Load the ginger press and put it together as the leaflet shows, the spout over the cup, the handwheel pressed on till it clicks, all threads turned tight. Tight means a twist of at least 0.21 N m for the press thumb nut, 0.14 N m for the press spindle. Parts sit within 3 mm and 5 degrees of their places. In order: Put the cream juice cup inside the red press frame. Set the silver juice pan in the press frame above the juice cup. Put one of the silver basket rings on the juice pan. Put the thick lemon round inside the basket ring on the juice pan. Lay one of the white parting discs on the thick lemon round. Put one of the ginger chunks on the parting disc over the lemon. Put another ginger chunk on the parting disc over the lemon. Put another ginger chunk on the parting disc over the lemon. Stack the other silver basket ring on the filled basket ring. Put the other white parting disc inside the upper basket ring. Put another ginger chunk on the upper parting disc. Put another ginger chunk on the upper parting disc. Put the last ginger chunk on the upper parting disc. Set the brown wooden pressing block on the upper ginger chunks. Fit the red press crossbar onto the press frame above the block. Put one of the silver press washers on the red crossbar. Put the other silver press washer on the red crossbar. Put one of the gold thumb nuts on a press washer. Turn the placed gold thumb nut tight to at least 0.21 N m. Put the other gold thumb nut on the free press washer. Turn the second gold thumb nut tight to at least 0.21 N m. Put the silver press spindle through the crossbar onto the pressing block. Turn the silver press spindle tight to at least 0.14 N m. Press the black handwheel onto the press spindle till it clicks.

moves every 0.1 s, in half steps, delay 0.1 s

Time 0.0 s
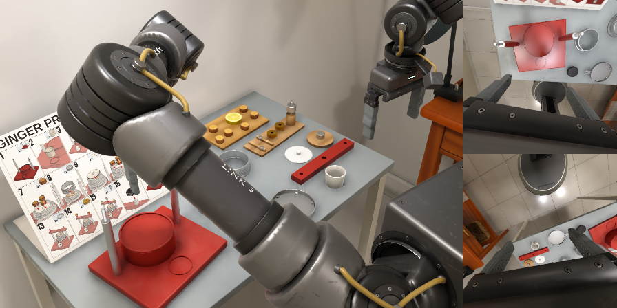C537 R572644460500600500417500445110e634545460 L464659442500600500584500555110e464576380

hold
R500498500 L500496500
R500490500e500490500 L500490500e500490500
R500480500e500478500 L500480500e500480500
R500468498e500468500 L500470500e500468500
R502460498e500462500 L500460498e500462500
R502450500e504454499 L500450500e502454498
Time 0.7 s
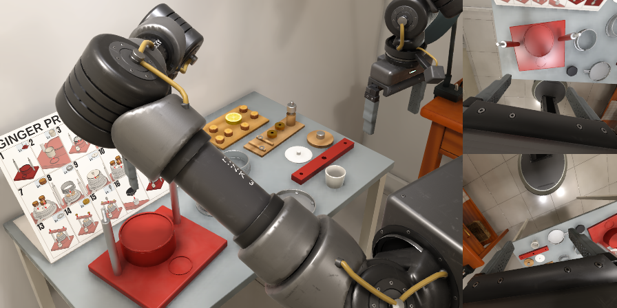C537 R572640460500600500417500445110e634542460 L464655442500600500584500555110e464573380

R500446500e505452497 L502444500e502450498
R500446500e503452496 L502446500e502450500
R500452500e500454500 L500452500e500452500
R500454500e500454502 L500456500e500454500
R500454500e500454500 L500456500e500454500
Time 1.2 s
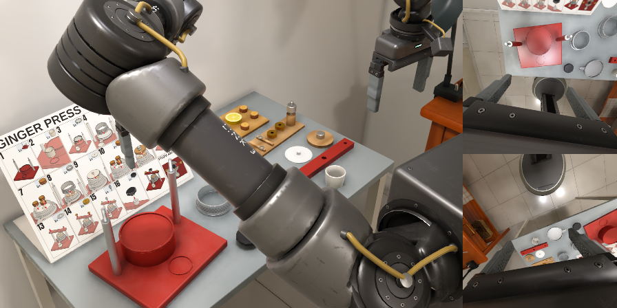C537 R572627460500600500417500445110e634530459 L464642442500600500584500555110e465561380

R500452500e500454498 L500452500e500454500
R500456500e500456500 L500454500e500456500
R500456500e500456500 L500454500e500456500
R500456500e500456500 L500456500e500456500
R500456500e500456500 L500458500e498456500
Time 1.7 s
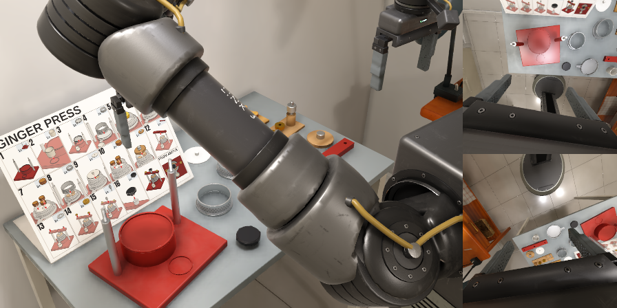C537 R572616460500600500417500445110e634519459 L464631442500600500584500555110e465550380

R500456500e500456500 L500456498e500456500
R500456500e500456500 L500456498e500456500
R500458500e500456502 L500458500e500456500
R500458498e500456502 L500458500e498456500
R500456500e500454500 L500456500e500456500
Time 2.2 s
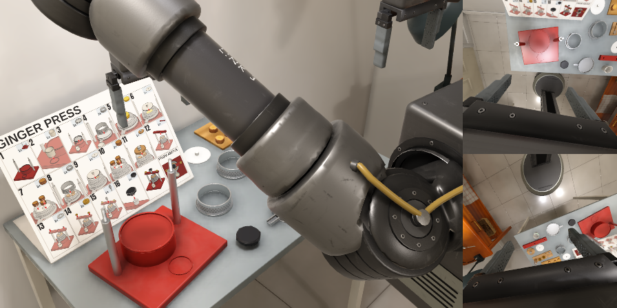C537 R572605460500600500417500445110e634508459 L464620442500600500584500555110e465539380

R500456500e500454500 L500454500e500456500
R500454500e500454500 L500454500e500454500
R502454498e500454500 L502454500e500454500
R502454500e500454500 L502454500e500454500
R500454500e500454500 L500454500e500454500
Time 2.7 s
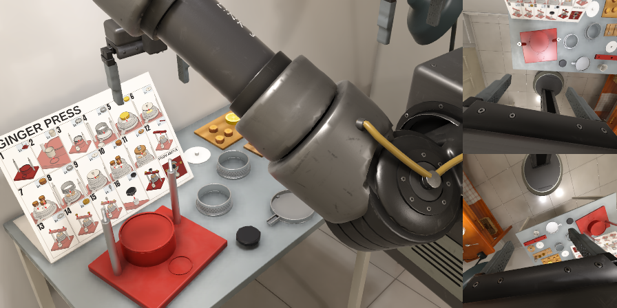C537 R572594460500600500417500445110e634497459 L464609442500600500584500555110e465528380

R500456500e500454502 L500456500e500456500
R500460500e497456504 L500460500e498458500
R500470500e495462505 L500470500e496464501
R500482500e495474503 L500482500e496476501
L500492500
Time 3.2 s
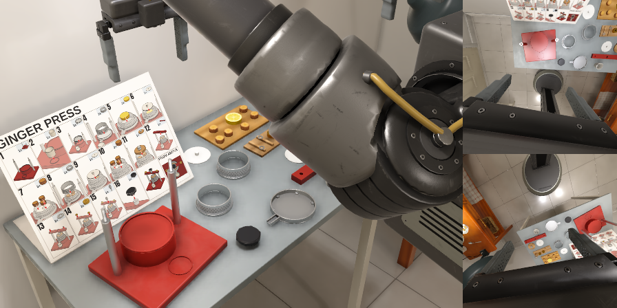C537 R572584460500600500417500445110e634486460 L464599442500600500584500555110e464517380

hold
R500498500
hold
hold
R500500500500502500465
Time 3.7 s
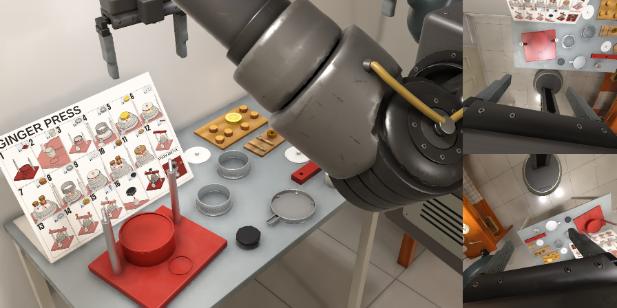C537 R572584460500600500417500445110e633485460 L464599442500600500584500555110e464516381

R498506510500512500500e499510520
R497516520500522500500e493522539
R495534528500532500500e487538563
R494550534500540500500e477544565
R492560535500542500500
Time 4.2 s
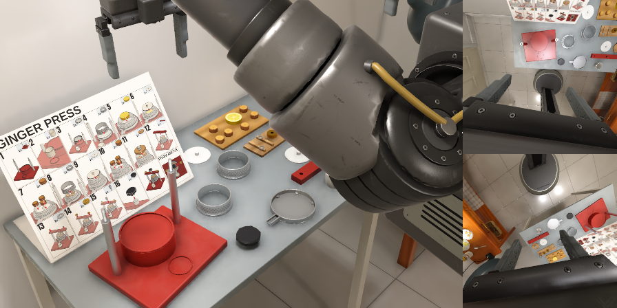C537 R572587463500600500410500456075e632489467 L464598442500600500584500555110e464516381

R492560533500542500500
R493560529500542500500
R493560527502540500500
R493560529502540500500e477550549
R495562532502542500500e479556551
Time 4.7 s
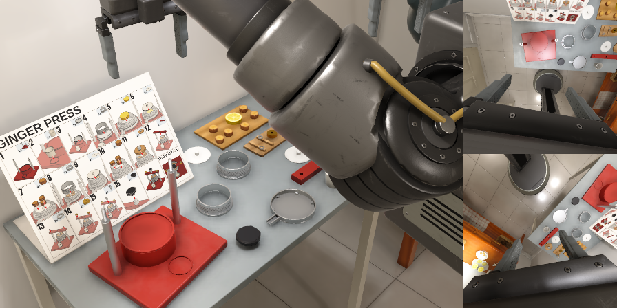C537 R570602471500600500400500490075e625499478 L464599442500600500584500555110e464516381

R494562534500542502500e482554546
R494562534500540502500e479548537
R493562531500540500500e484560546
R493562529502542500500e484566546
R493560527502542500500
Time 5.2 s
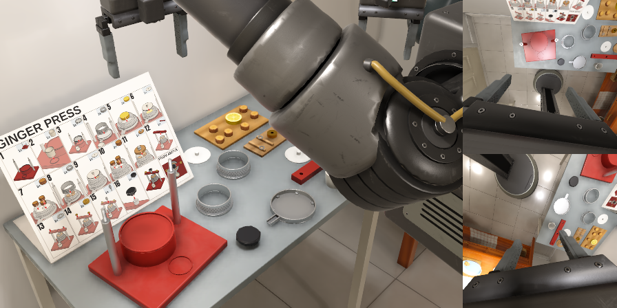C537 R568617479500600499403500525075e620512490 L464598442500600500584500555110e464516381

R495562530500542500500
R495562530500542500500
R495564528500540500500e492570535
R493562527502540500500e494574535
R496564526502542500500e493566529
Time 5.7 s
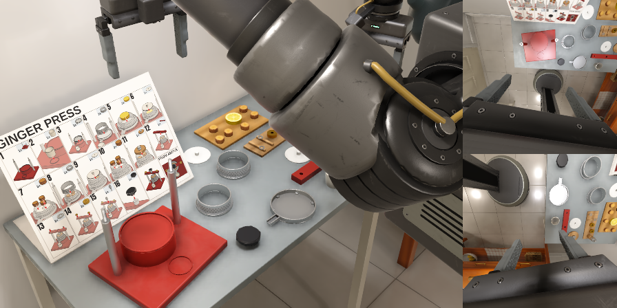C537 R567632486500600500418501558075e617527498 L464599442500600500584500555110e464516381

R496564526502542500500e487552518
R496564524500540500500 L500500498
R494564523500540502500
R494564523502542502500
R496564524502542500500
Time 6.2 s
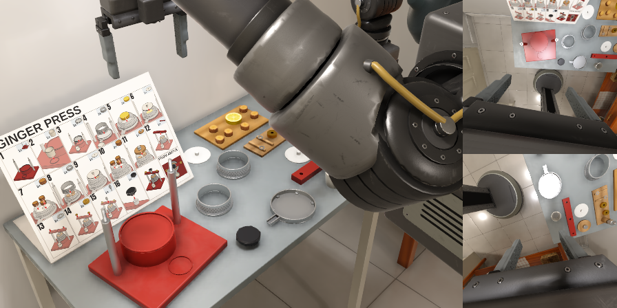C537 R566648492500600500443501582075e614542504 L464598442500600500584500555110e464516380

R496564526500540500500
R494564523500540500500e502570514
R494564523500540500500e502576513
R496566524500542500500
R496564526502542500500
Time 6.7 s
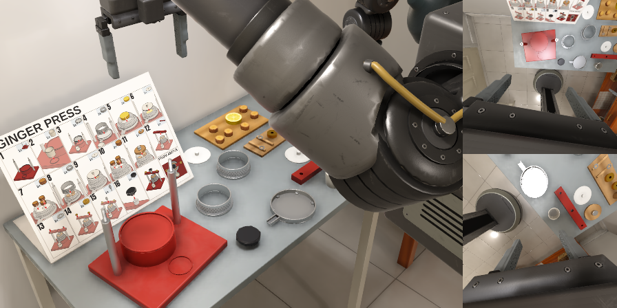C537 R564664498500600499475501597075e613559507 L464598442500600500584500555110e464516380

R496564524502542500500
R494564521502540500500
R494564521502540502500
R494564523502540502500
R496566524500542500500
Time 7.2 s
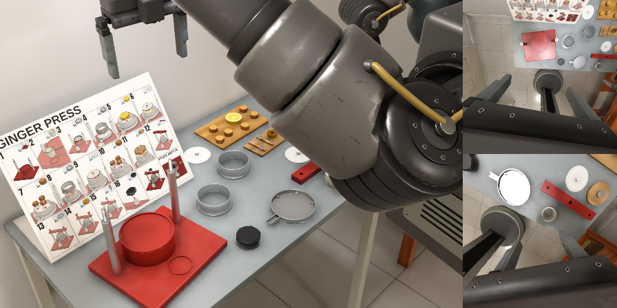C537 R563680504500600500511500599075e611573507 L464598442500600500584500555110e464516380

R496566524500542500500
R496564522500542500500
R494564521502542500500
R495566519502540500500
R497564518502536502500
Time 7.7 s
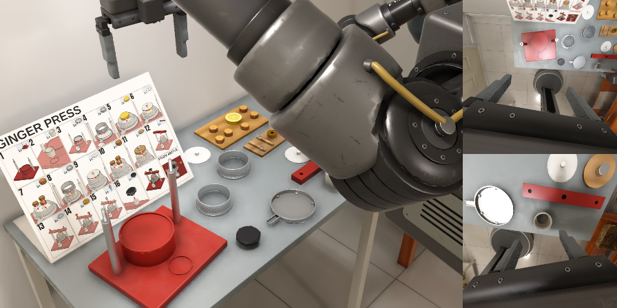C537 R562697510501600500545500589075e609588504 L464598442500600500584500555110e464516380

R498554512500524502500
R499540508
R497522504
hold
hold
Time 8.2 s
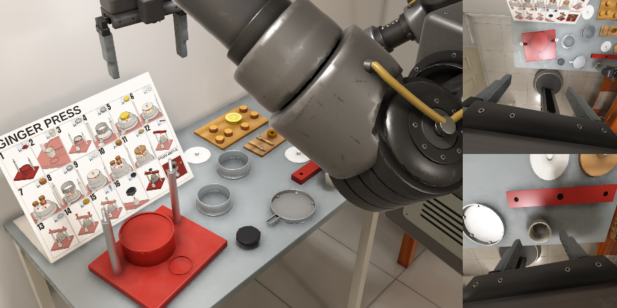C537 R561709513500600499560501580075e606598500 L464598442500600500584500555110e464516380

hold
R502512500502500498500
R502528500
R500542498
R500546500
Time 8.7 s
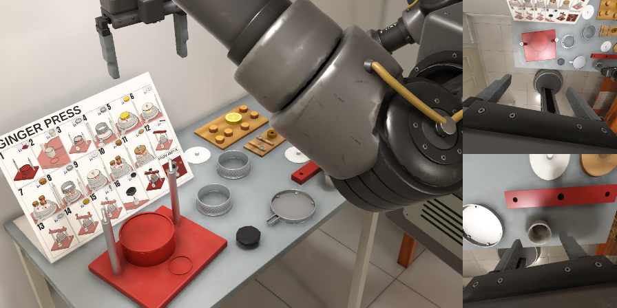C537 R561711513501600500560499580075e605600499 L464598442500600500584500555110e464516380

R498540500
R500530500
hold
hold
R500500500
